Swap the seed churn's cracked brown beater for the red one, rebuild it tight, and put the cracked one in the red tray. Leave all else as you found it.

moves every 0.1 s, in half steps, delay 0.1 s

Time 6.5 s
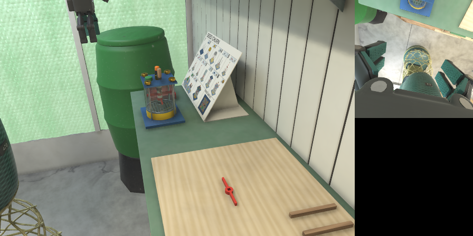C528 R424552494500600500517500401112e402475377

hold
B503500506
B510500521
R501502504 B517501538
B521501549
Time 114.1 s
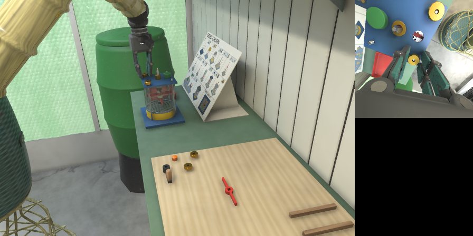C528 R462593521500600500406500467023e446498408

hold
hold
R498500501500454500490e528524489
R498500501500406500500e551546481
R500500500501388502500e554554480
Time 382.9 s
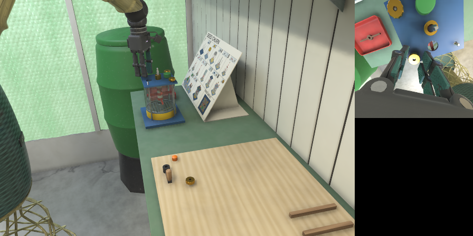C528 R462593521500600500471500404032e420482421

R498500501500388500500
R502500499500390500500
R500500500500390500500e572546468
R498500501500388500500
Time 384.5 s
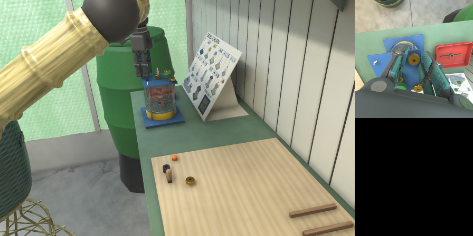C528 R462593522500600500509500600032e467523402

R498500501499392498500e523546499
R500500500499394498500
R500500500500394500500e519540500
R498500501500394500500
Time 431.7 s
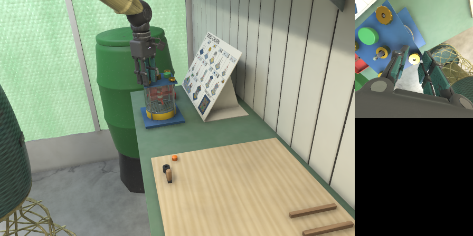C528 R467593499500600500449500414032e403473419

R498500501499388498500
R500500500500388500500
R500500500500388500500
R500500500500390500500e582540443
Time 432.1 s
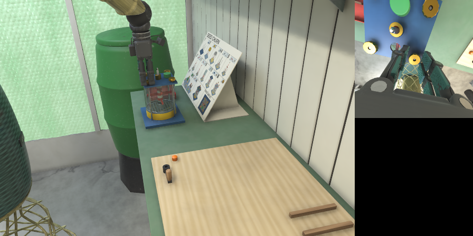C528 R467593499501600500531500405032e420477405

R500500500500390500500
R502500499500388500500
R500500500500388500500e572550457
R498500501500388500500
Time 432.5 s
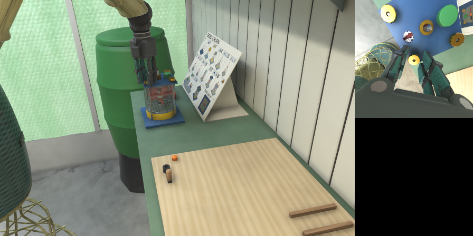C528 R468593499500600500591500459032e436485393

R500502500500390500500e565556466
R500502500500390500500
R500500500500388500500
R498498501500388500500e554556478
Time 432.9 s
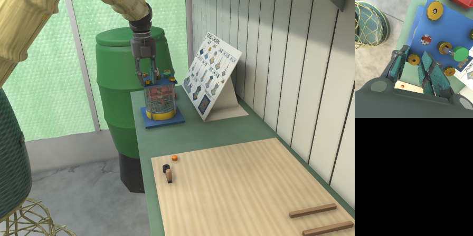C528 R467593499500600500592500540032e450497386

R498500501500388500500
R502502499500388500500e546556485
R500502500500388500500
R500500500500388500500e539554489
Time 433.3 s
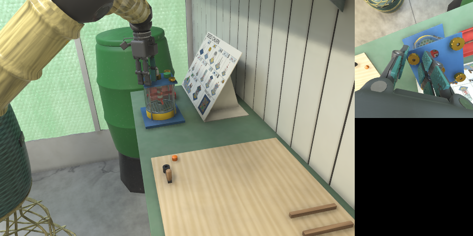C528 R467593499500600500531500595032e460509381

R498500501500388500500
R500502500500388500500e532552494
R498500501500390500500
R500500500500392500500e528550497
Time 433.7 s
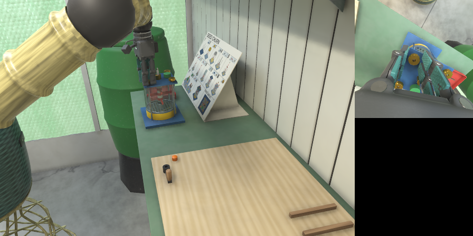C528 R467593499500600500450500587032e468520379

R498500501500394500500
R500502500500428500500
R500500500500472500500
hold
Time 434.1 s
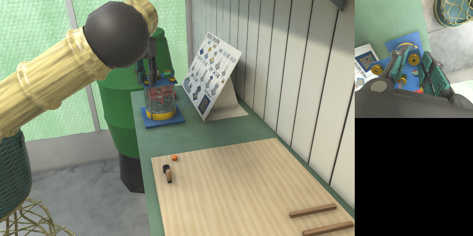C528 R468593499500600500406500534032e472528379

R498500501500500500485
hold
hold
hold
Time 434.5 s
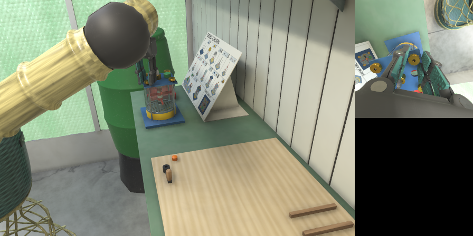C528 R467593499500600500405500532023e472528379

hold
hold
R500500500500544500490e494488500
R501500502500590500500
R501500502500608500500e476458504
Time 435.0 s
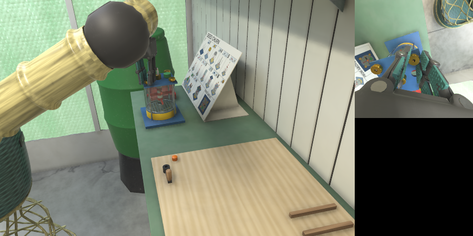C528 R467593499500600500410500543022e472527379

R501500502500610500500
R501500502500612500500e470452506
R501500502500614500500
R501500502500612500500e465450509
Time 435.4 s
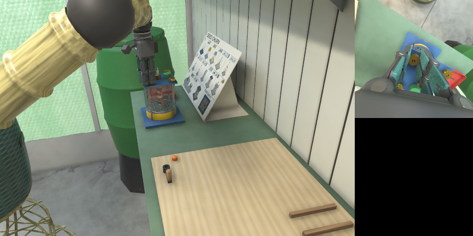C528 R467593499500600500470500595022e466517380

R500500500500612500500
R500500500498612501500e461448515
R500500500498612501500
R500500500498612501500e453446522
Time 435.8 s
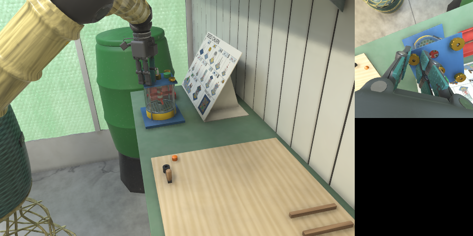C528 R467593499500600501559500580022e456503383

R500500500498612501500
R498500501498612501500e444446529
R498500501498612501500
R498500501498612501500e439448537
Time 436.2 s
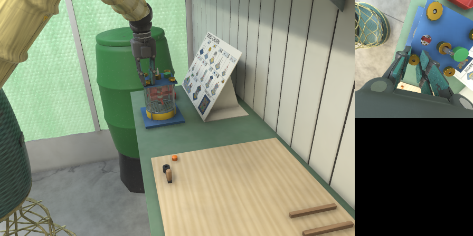C528 R467593499500600501600500510022e444492388

R498500501498612501500
R498500501498612501500
R498500501498612501500e428456549
R498500501498612501500
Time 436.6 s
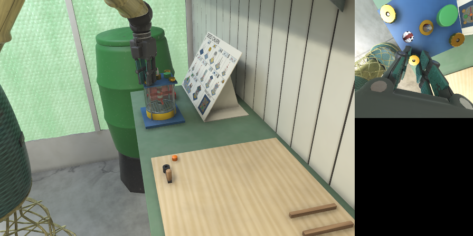C528 R468593499500600501580500441022e433483395

R496500501498612501500
R496500501498612501500
R496500501498612501500e421476562
R497500503498610501500
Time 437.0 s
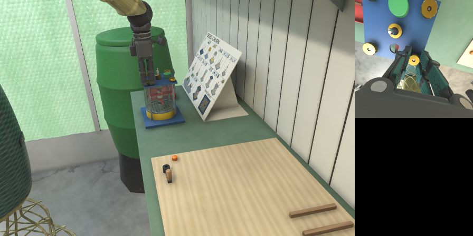C528 R468593499500600500499500400022e413474410

R497500503498610501500
R497500503498612501500
R497500503498608501510e422496570
R497500503498570501500
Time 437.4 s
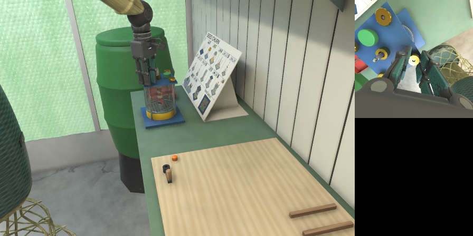C528 R468593498500600500425500434022e396473424

R497500503497526499500
hold
R499500498500494500500
R500500500500456500500
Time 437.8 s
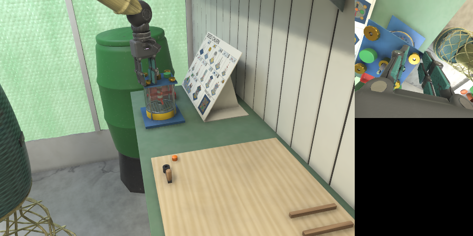C528 R467593499500600500413500451032e393473427

R500500500500414500500
R502500499500394500500e580504429
R501500497500388500500
R500498500500388500500
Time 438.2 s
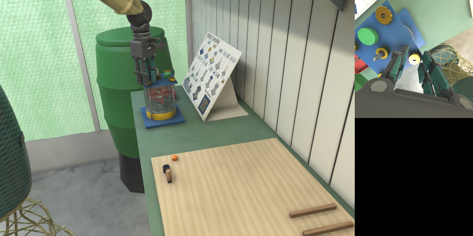C528 R467593499500600500449500414032e404473418

R498498501500388500500
R498500501500388500500e582530437
R500502500500388500500
R502502499500390500500
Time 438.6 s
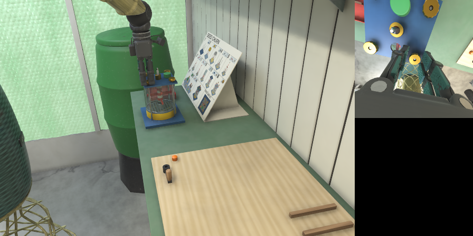C528 R467593499500600500531500405032e421477404

R500500500500390500500e578544449
R498500501500388500500
R500500500500388500500
R500500500500390500500e568554463
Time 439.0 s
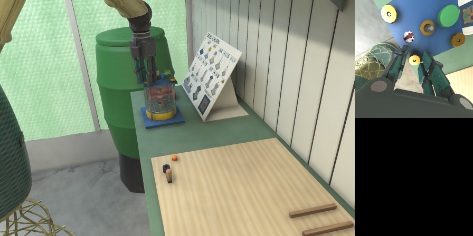C528 R467593499500600500591500459032e437486393

R498500501500390500500
R500502500500388500500
R500502500500388500500e557556475
R500500500500388500500
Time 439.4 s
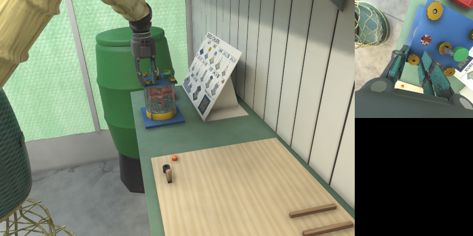C528 R467593499500600500592500540032e450498386

R500500500500388500500e549558482
R500500500500388500500
R500500500500388500500e541554489
R500500500500388500500
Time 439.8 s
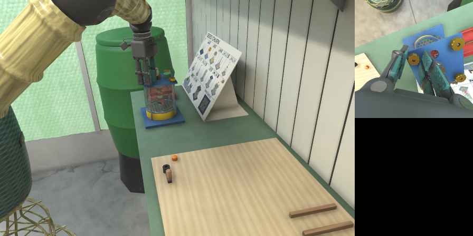C528 R467593499500600500531500595032e461510381

R498502501500388500500e534552493
R498502501500390500500
R500500500500394500500e528548495
R500500500500394500500
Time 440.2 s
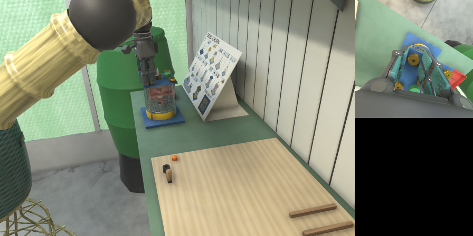C528 R467593499500600500443500582032e470523379

R500502500500394500500e525544498
R498500501500426500500
R500500500500468500500
hold
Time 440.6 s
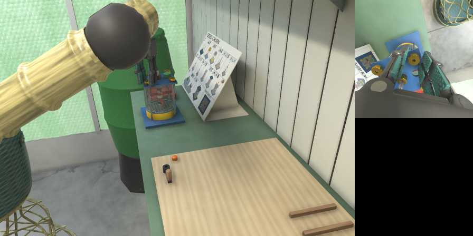C528 R467593499500600500405500533032e473529379

R498500501500500500485
hold
hold
hold
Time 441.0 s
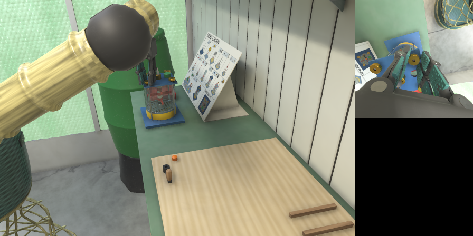C528 R467593499500600500405500532023e473529379

hold
hold
R500500500500544500492e492486501
R500500500500588500500e484468501
R500500500500606500500
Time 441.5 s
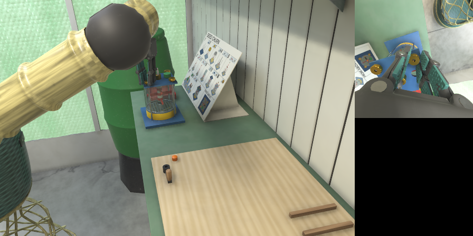C528 R467593499500600500410500543022e472528379

R500498500498608501500e474454504
R500498500498610501500
R500498500498610501500e469452508
R498498501499612498500
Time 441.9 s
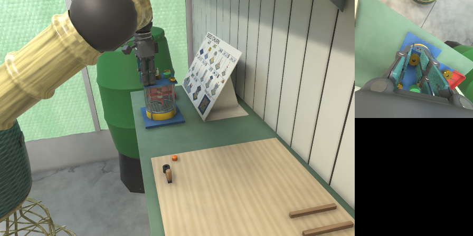C528 R467593499499600500468499595022e467518379

R498498501497612499500e464450512
R498498501498612501500
R498498501498612501500
R498498501498612501500e454444519
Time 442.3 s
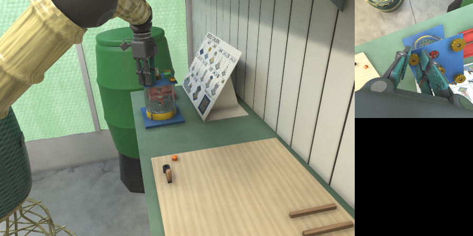C528 R467593499500600501549500587022e459508381

R498498501498612501500
R498498501498612501500e448446528
R498498501498612501500
R499498503498612501500
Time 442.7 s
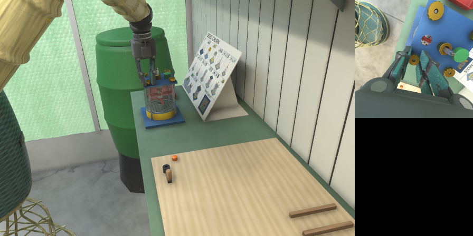C528 R467593499500600501598500522022e449496386

R499498503498612501500e435450538
R499498503498612501500
R499498503500610500500
R499498503500612500500e428458549
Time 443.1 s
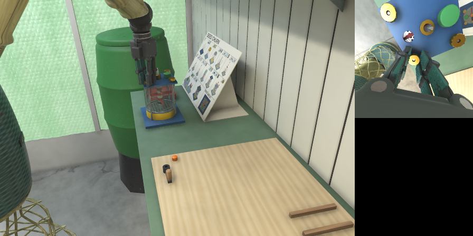C528 R468593499500600500581500442022e435485394

R499500503498612501500
R499500503498612501500
R497500503500612500500e419472561
R497500503497612499500
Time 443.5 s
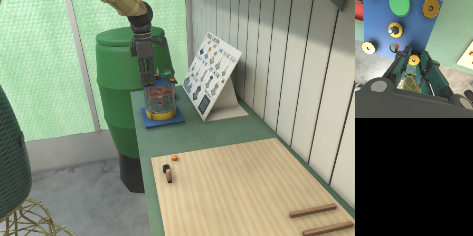C528 R468593499500600500512500401022e419476406

R497500503498610501500
R497500503498610501500e420488569
R497500503498608501510
R497500503498574501500
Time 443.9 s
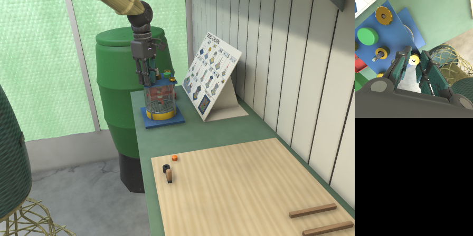C528 R468593499500600500434500425022e402473419

R499500503497530499500
hold
R501500497500496500500
R498498501500462500500
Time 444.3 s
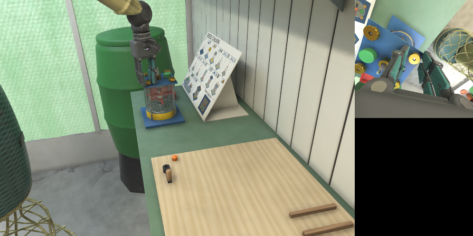C528 R468593499500600500413500450032e395473426

R498500501500418500500e561500444
R501500497500394500500
R503500497500388500500
R498500501500388500500e585518432
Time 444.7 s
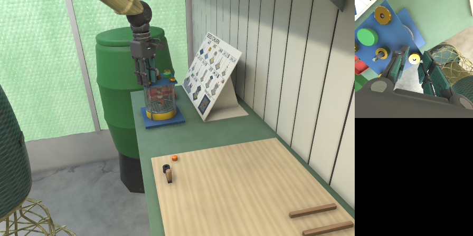C528 R467593499500600500448500415032e405473417

R497500503500388500500
R502500499500388500500
R502500499500388500500e581536439
R498500501500390500500
